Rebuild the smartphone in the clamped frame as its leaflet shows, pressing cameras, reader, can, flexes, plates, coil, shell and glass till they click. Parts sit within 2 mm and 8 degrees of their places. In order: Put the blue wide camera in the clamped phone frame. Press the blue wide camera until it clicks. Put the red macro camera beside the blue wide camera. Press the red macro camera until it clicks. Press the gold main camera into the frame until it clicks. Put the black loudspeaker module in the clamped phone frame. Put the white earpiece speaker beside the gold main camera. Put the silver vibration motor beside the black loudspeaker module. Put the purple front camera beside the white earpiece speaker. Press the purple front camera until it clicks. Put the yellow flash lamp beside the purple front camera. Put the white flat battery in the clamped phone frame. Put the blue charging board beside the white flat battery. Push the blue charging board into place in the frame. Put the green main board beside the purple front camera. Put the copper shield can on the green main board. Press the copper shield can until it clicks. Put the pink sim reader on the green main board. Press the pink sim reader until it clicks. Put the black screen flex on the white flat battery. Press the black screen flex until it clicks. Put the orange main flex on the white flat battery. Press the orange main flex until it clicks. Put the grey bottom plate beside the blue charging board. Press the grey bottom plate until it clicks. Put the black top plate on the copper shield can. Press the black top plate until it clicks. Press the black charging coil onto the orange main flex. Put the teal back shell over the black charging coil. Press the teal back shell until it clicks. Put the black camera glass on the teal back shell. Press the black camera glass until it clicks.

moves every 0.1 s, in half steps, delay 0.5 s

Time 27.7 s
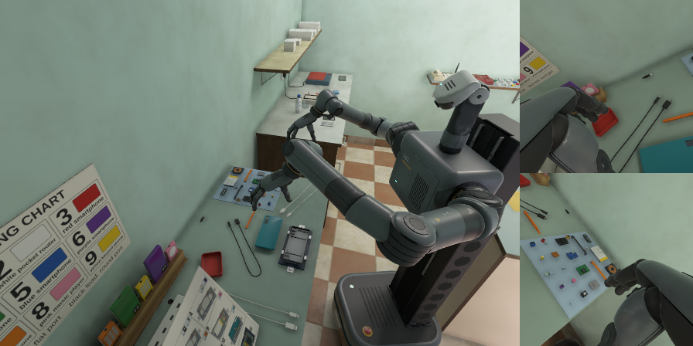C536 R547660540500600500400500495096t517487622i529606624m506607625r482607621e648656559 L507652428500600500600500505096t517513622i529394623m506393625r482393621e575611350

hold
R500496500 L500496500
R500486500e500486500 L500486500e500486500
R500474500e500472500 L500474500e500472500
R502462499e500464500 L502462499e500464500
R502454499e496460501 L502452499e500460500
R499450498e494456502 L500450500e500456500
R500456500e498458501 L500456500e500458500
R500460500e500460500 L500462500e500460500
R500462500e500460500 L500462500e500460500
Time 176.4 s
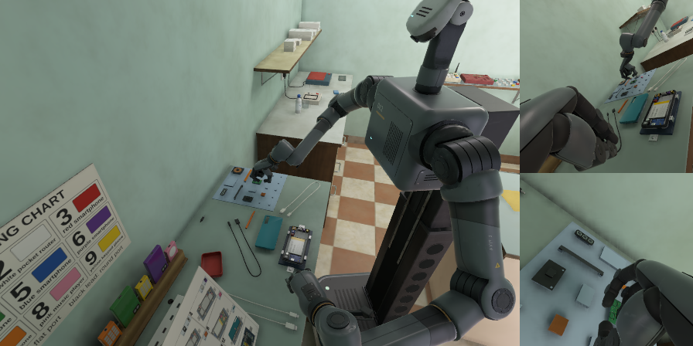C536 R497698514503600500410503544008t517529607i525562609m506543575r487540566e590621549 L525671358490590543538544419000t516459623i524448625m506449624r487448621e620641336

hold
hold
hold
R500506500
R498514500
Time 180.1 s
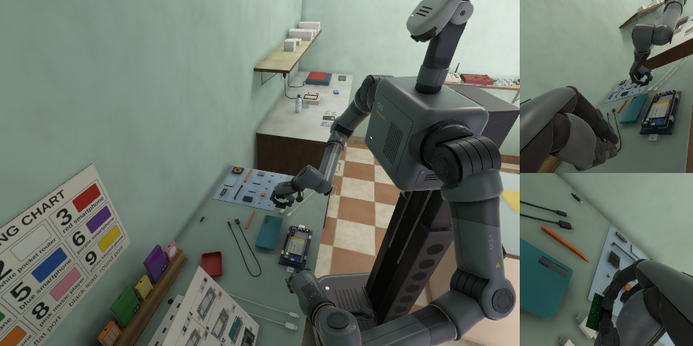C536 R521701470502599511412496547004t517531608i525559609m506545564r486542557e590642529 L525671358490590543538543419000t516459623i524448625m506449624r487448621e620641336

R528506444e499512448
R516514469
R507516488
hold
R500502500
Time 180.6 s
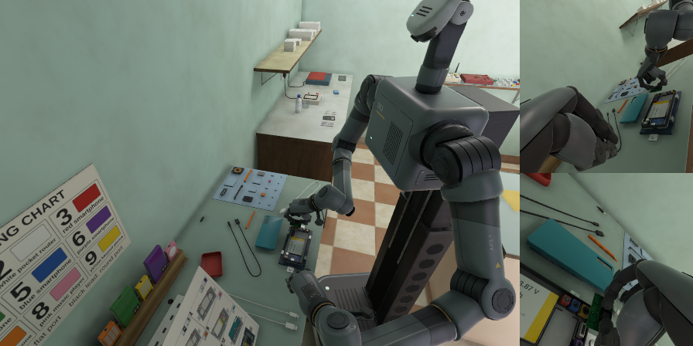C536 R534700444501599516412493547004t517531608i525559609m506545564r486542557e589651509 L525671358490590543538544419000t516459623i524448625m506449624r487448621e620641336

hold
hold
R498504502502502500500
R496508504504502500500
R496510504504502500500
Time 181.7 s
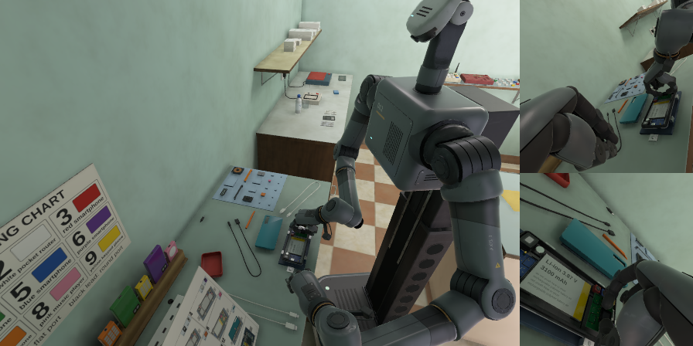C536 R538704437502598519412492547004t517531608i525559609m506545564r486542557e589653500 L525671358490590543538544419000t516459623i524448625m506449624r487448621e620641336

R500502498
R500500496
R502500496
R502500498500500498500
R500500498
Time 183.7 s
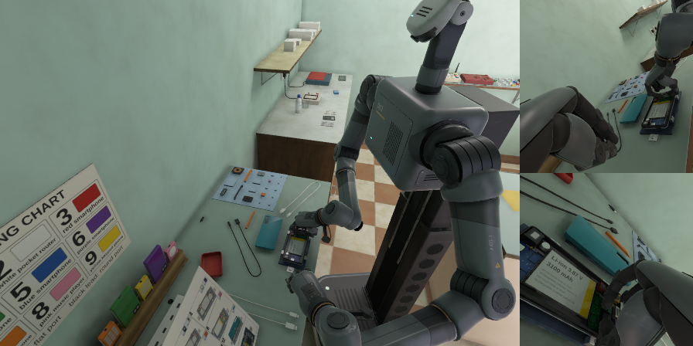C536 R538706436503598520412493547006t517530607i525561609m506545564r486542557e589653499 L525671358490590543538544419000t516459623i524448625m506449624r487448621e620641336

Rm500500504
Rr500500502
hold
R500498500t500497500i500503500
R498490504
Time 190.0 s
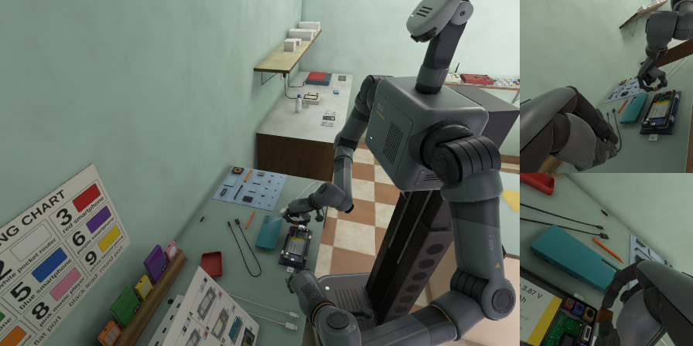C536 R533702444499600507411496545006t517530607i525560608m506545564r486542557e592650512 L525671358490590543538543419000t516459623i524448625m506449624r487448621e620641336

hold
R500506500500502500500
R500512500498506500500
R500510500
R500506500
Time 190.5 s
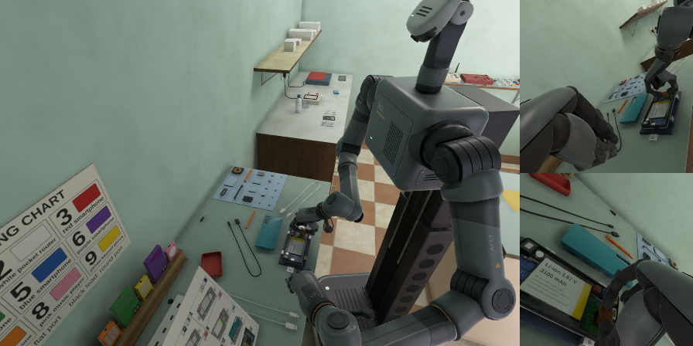C536 R538704437499600507411496545006t517530607i525560608m506545564r486542557e592652506 L525671358490590543538544419000t516459623i524448625m506449624r487448621e620641336

hold
R500502500
Li500502499
hold
Lt500498499
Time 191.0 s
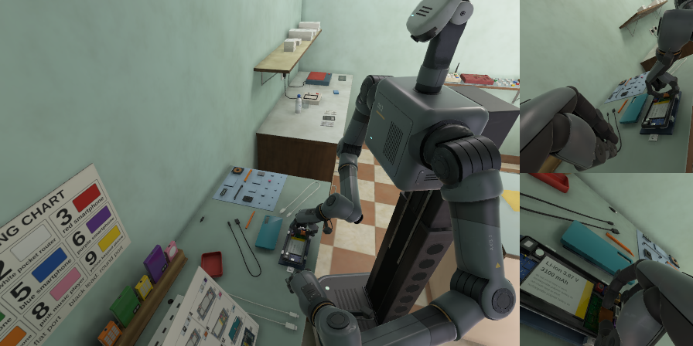C536 R538706436499600506412496547006t517530607i525560608m506545564r486542557e593652506 L525671358490590543538544419000t516459623i524448625m506449624r487448621e620641336

hold
Rt501504499i500495498
Rt500501500i500498500
Rt500499500i500501500
Rt500498500i500502500 Li500503499
Lt501497499
Ri500502500
hold
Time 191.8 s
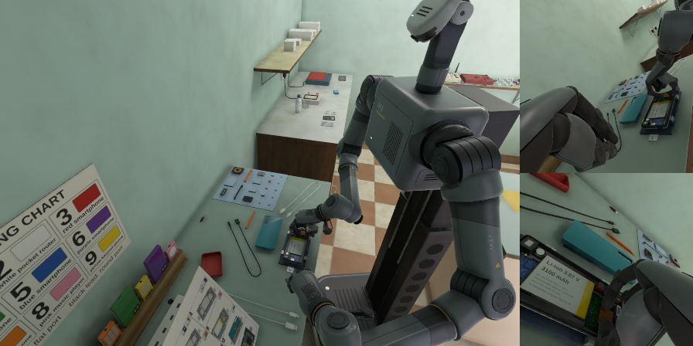C536 R538707436499600506412496547006t517530607i525560609m506545564r486542557e593652505 L525671358490590543538544419000t516459623i524448625m506449624r487448621e620641336

R498494502t500498501i500502500
R498488502
R500492500t500500501i500502500m500499503r500499503
Rt500501500m500500506r500499505
Rm500500506r500499505
Rm500500506r500499506
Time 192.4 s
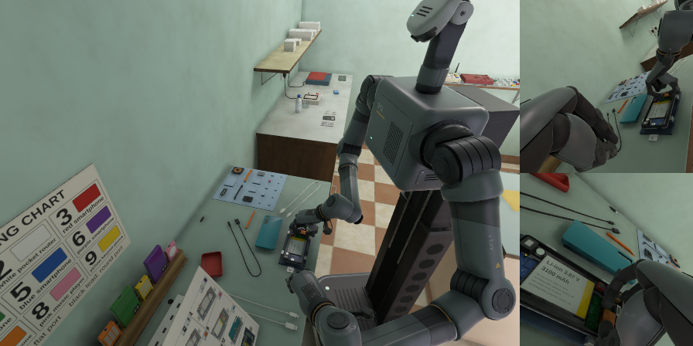C536 R538707436499600506412496547008t517529607i525561608m506545564r486542557e593652505 L525671358489590543538544419000t516459623i524448625m506449624r487448621e620641336

Rt500499500i500501501m500499505r500499505
R502500504494500500500m500499504
R504500506488502503500i500501500
R504504506490502505500r500500501
R502508506494502502500
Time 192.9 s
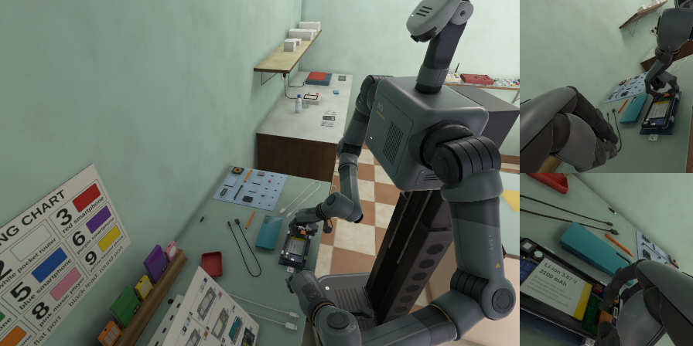C536 R538705436499600506412496547010t517528608i526564608m506545570r487541562e593652506 L525671358490590543538544419000t516459623i524448625m506449624r487448621e620641336

hold
hold
hold
Lt500498499
Rt500503500i500498500
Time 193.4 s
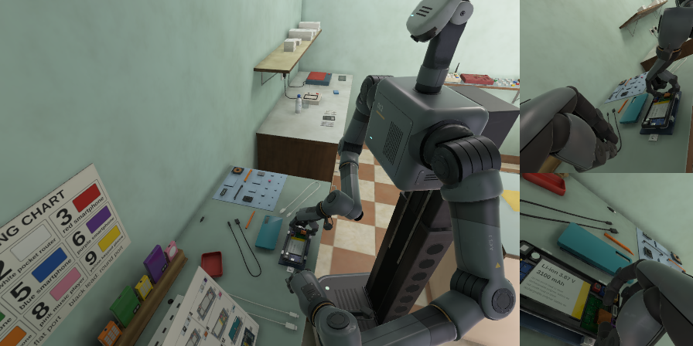C536 R538706437497600500412497548010t517527608i526565609m506544575r487540566e595652508 L525671358490590543538544419000t516459623i524448625m506449624r487448621e620641336

Rt500505500i499495500
hold
Ri499495500
Ri499495500
Rt500496500i499495500
Ri499495500
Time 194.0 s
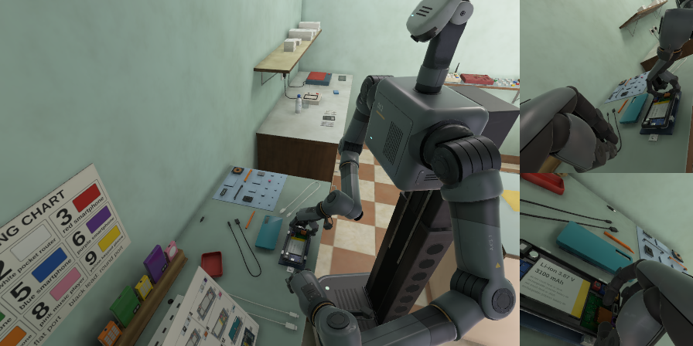C536 R538706437497600499413498549009t517529608i526564609m506544575r487540567e596652509 L525671358490590543538544419000t516459623i524448625m506449624r487448621e620641336

Ri499495500
Ri499495500
Rt501503499i500499499r500500499
Rt501507498i500498497m500500497r500500497 Lt501497500
Rt501508498i500496497
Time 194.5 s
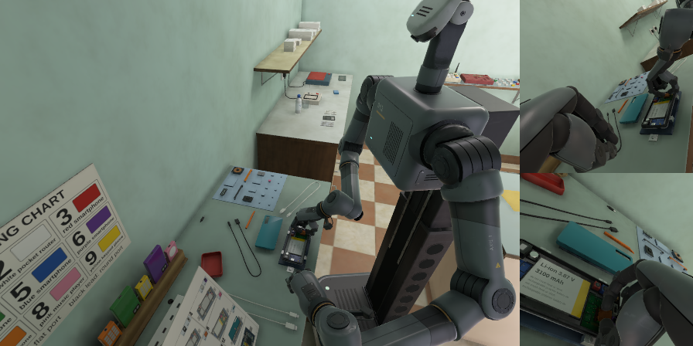C536 R538706437497600499413498549003t517530608i525556609m506544575r487540567e596652509 L525671358490590543538544419000t516459623i524448625m506449624r487448621e620641336

Rm500500497r500500497
Rt499502502i500501503m500500503r500500502
Rt499503502i500502503r500500503
Rt500504501
Rt500505500
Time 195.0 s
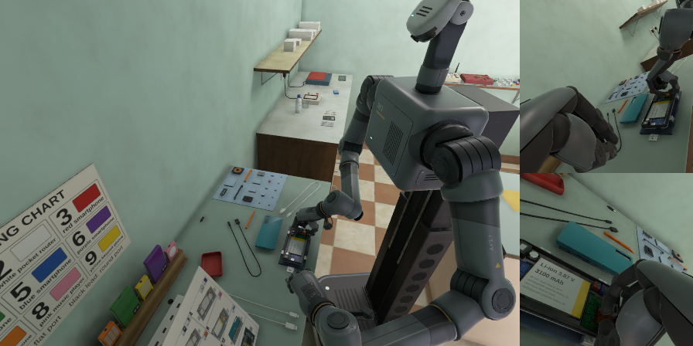C536 R538706437497600499413498549000t518531607i524551607m506544574r487540565e596652509 L525671358490590543538544419000t516459623i524448625m506449624r487448621e620641336

R500500498504498498500t500505500
R498498496506496498500t500501499i500498499m500500499
R496498496506496498500t501502498i500497498m500500498r500500498
R496498496508496495500m500500497r500500497
Rt501502499m500500497r500500497
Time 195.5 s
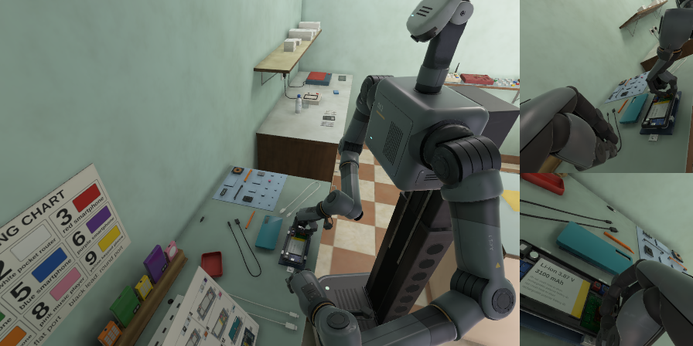C536 R538706437497600499413498549000t517538608i524551609m506544575r487540566e596652509 L525671358489590543538544419000t516459623i524448625m506449624r487448621e620641336

R500500498m500500497r500500497
Rm500500497r500501498
R500498500500500500500
hold
R500500502496500500500
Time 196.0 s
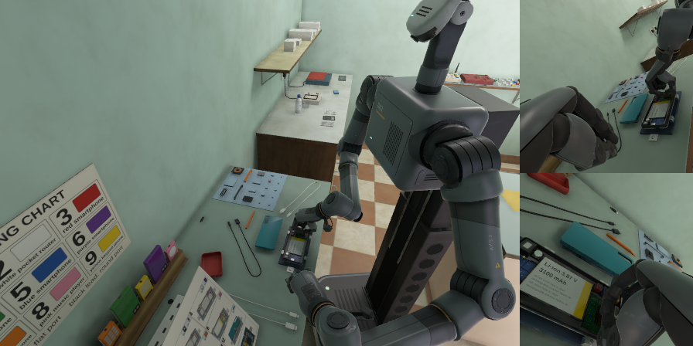C536 R538706437500600504411498546000t517539607i524550609m506544573r487540565e594652507 L525671358490590543538544419000t516459623i524448625m506449624r487448621e620641336

R502502504492500501500
R502504504t500502499r500500499
hold
R500502502t500501499
R500502500i500499499 Lt500498499
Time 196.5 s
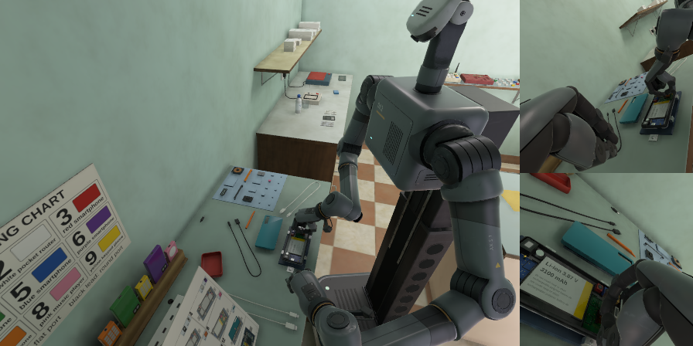C536 R538705437500600505411498546000t517539607i524550609m506544569r487541562e593652506 L525671358490590543538544419000t516459623i524448625m506449624r487448621e620641336

R500502498
R500502498500498500500t501504498i500497498 Li500502500
R498502498500496500500t501506498i499494497m500500498r500501499
R498500498500496500500m500500497r500501498 Li500502499
R498500498500496498500m500500497r500501497
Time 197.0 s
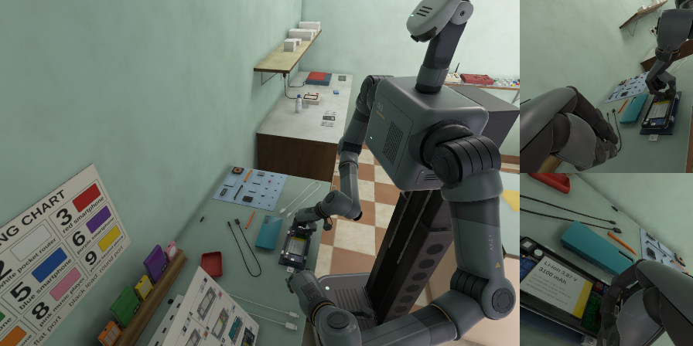C536 R538706437500600501411499546000t517539607i524550608m506544569r487541561e595652508 L525671358490590543538544419000t516459623i524448625m506449624r487448621e620641336

R498500496m500500497 Li500502499
R498500498500498500500m500501498r500501498e492498505
R500500500m500501498
R500492500r500500499 Lt501497499
R500484500
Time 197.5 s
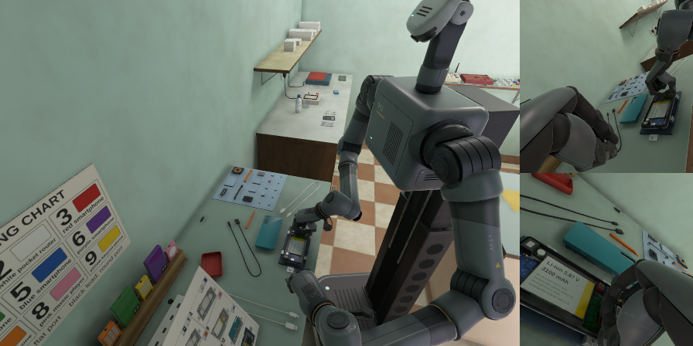C536 R538706436500600501410499543000t516540607i524549608m506544567r487542559e594652508 L525671358490590543538544419000t516459623i524448625m506449624r487448621e620641336

R500486500
hold
hold
hold
hold
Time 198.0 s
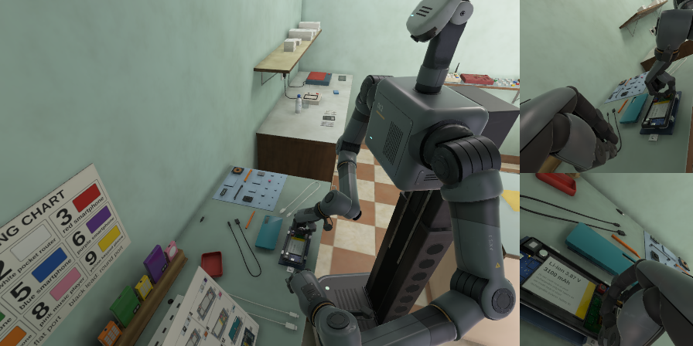C536 R537705436500600501409500542000t516540607i524549608m506545564r486543557e593651509 L525671358490590543538544419000t516459623i524448625m506449624r487448621e620641336

Rt501501500i500499500m500500499
R500496500m500500501r500499501
R500484500t501501499i500500499m500499503r500499503
R500476500m500499504r500499503
R500474500m500500503r500500503
R500478502m500500502r500500502
R500488500
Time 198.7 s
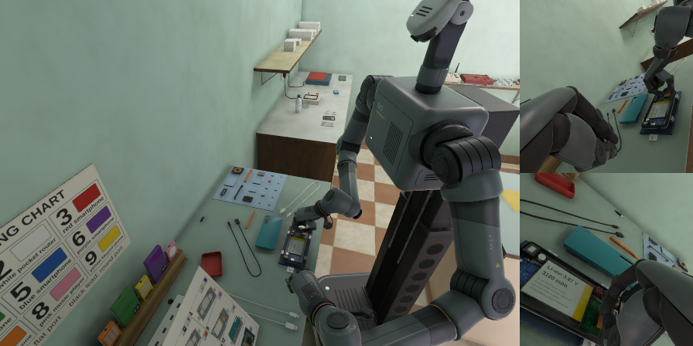C536 R537704436500600501409500542000t516539607i524550609m506545563r486542557e593651509 L525671358490590543538544419000t516459623i524448625m506449624r487448621e620641336

Rm500500501
hold
hold
Rt502501500i500501501m500500501
Rt518509502i502520511m500499514r500499504
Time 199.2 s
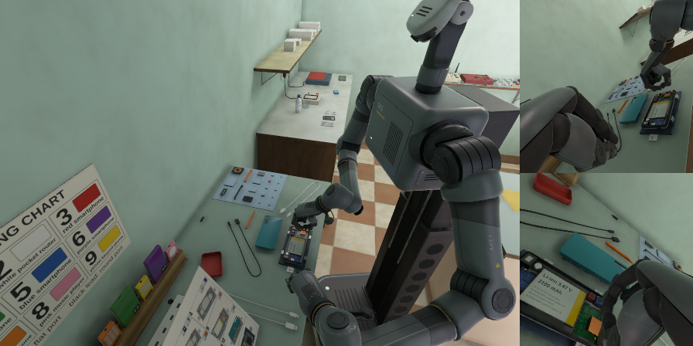C536 R537698436500600501409500542000t517539607i524550608m506544568r487542561e593651509 L525671358490590543538544419000t516459623i524448625m506449624r487448621e620641336

Rt536523497i505558510m500517544r501501529
Rt542537485i508580491m500565553r498535556
Rt528545473i506563481m500607516r493588541 Li500503499
Rt505542470m500588486r492595508
Rt491528480i501509491m500543476r494561483
Rt493512492i500503497m500505495
Rt498495504i498483514m500480514r500502497
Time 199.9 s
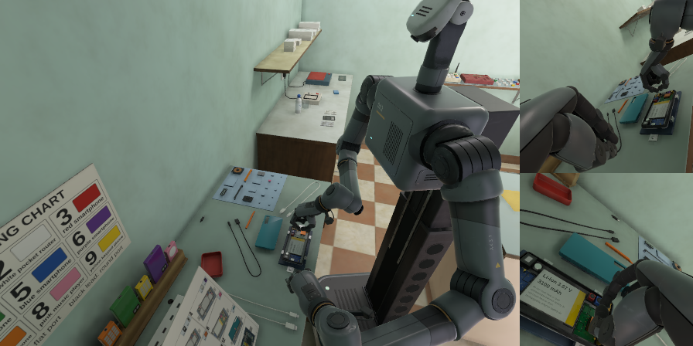C536 R537698436500600501409500542000t537548609i526576621m506543589r487539570e593651509 L525671358490590543538544419000t516459623i524448625m506449624r487448621e620641336

Rt496479511i495451527m500434519r504462516
Rt486466512i492421522m500406487r508417502
Rt473458504i493432508m500423459r507413467
Rt471464496m500464458r504448450
Rt479477494r501484464
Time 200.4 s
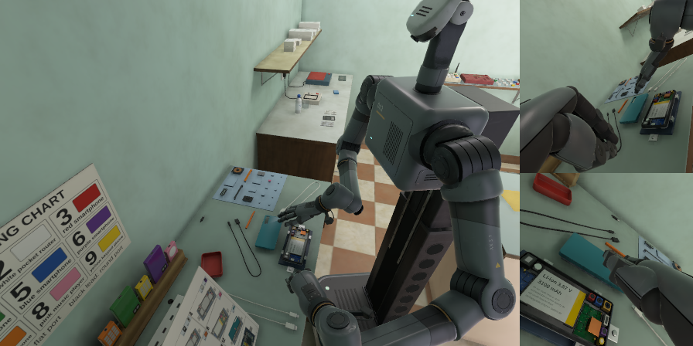C536 R537698436500600501409500542027t560601575i533639601m506649605r479638604e593651509 L525671358490590543538544419000t516459623i524448625m506449624r487448621e620641336

Rt490491495i500498499m500498493
Rt490494496i500503501m500500495r500499495
R502502502t490497494i500505502m500500496
R504506506t490496496i501508503m500500497
R507508508t491498495i501507502
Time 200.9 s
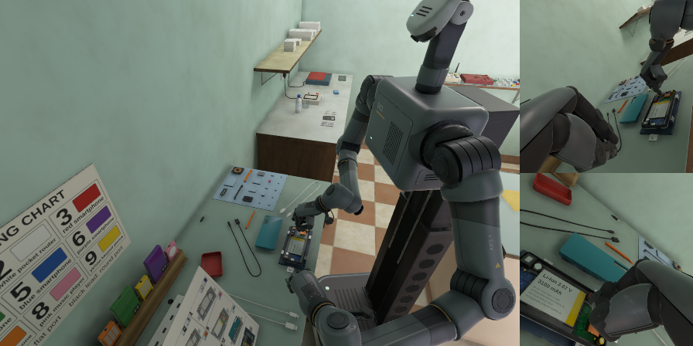C536 R537698436500600501409500542000t535552587i524548624m506544582r487541575e593651509 L525671358490590543538544419000t516459623i524448625m506449624r487448621e620641336

R507508510t498499498i500502501
R505508508t499499498i500501501 Li500502499
Rt499500499
hold
Rt499501500i500499499
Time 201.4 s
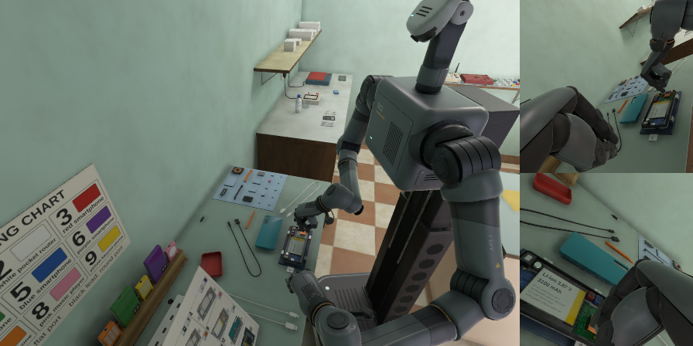C536 R538699437500600501409500542000t526544583i523547623m506544575r487540567e594651510 L525671358490590543538544419000t516459623i524448625m506449624r487448621e620641336

hold
hold
R500504500
R502510500
R502512500i500500501e494498502
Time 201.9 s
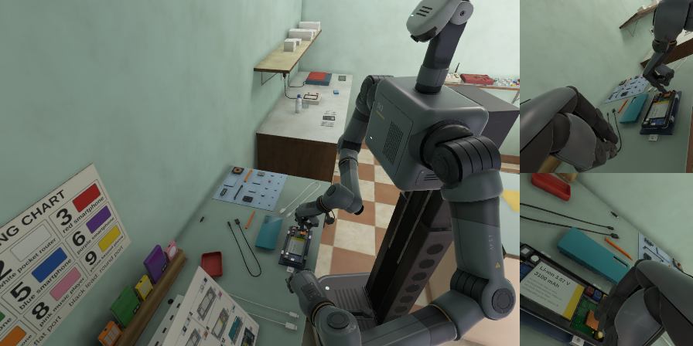C536 R539700438500600501409500542000t524543581i524548624m506544575r487540567e594651511 L525671358490590543538544419000t516459623i524448625m506449624r487448621e620641336

R500510500
R500506500i500499500
hold
R500502498i500499500
R498502496500500500500
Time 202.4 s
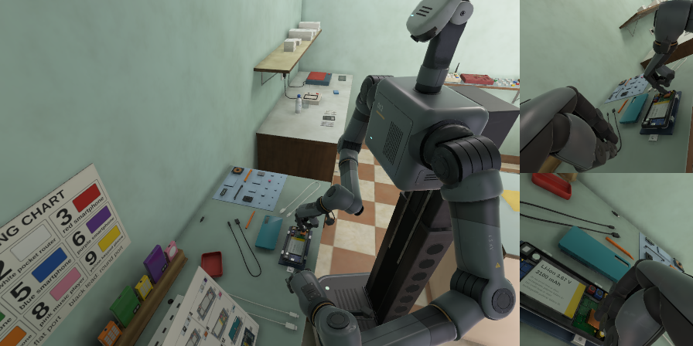C536 R539702438500600501409500542000t524544581i524547623m506544575r487540567e595651511 L525671358490590543538544419000t516459623i524448625m506449624r487448621e620641336

R498502494i500501500
R498500494
hold
R500498500i500501500
R500490500
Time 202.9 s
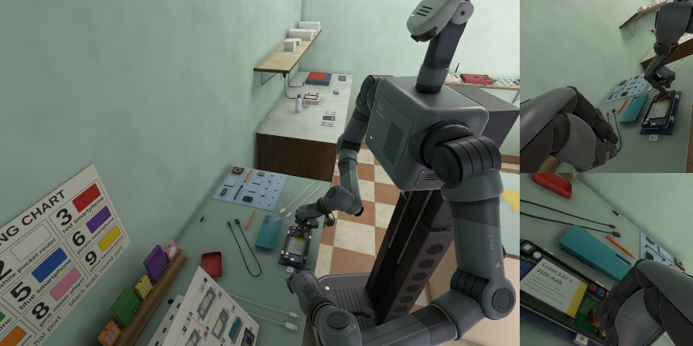C536 R539703437500600501409500542000t524544581i523547624m506544575r487540567e594651511 L525671358489590543538544419000t516459623i524448625m506449624r487448621e620641336

R500482500
R500486500
hold
hold
R502506504
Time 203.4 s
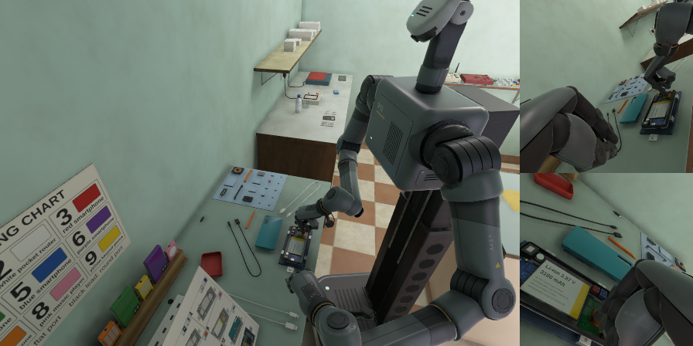C536 R539702437500600501409500542000t524543581i523547624m506544575r487540567e593651510 L525671358490590543538544419000t516459623i524448625m506449624r487448621e620641336

R504512504
R502512504
R500508502
R500510500
R500516500
R502518500
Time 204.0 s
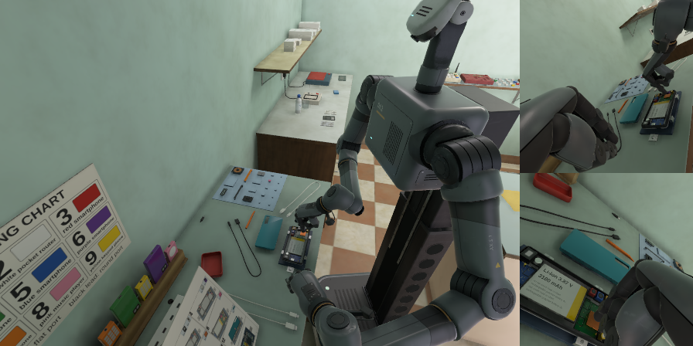C536 R539701437500600501409500542000t524543581i523547624m506544575r487540567e594651510 L525671358490590543538544419000t516459623i524448625m506449624r487448621e620641336

R502522500i500502501
R502524498
R504522498
R504510498
R504494498
